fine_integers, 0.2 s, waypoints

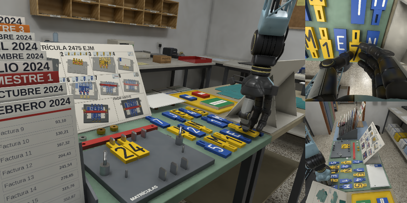R 601 -195 45, 0 0 -100, 25 -97 0, 12, tips 0 -19 176, 30 16 179, 0 17 179, -30 17 178. Base. Camera 97 511 335, 82 -49 -29, -49 -87 9
60097,-19465,4510,-31171,-3896,29,1203,0,-1859,17625,3034,1648,17875,0,1674,17852,-3034,1691,17842,0,0,0

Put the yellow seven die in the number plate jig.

60268,-17221,8295,-31176,-3897,42,0,0,1338,15930,3034,-247,17085,0,-111,17147,-3034,-86,17132,-2,0,0
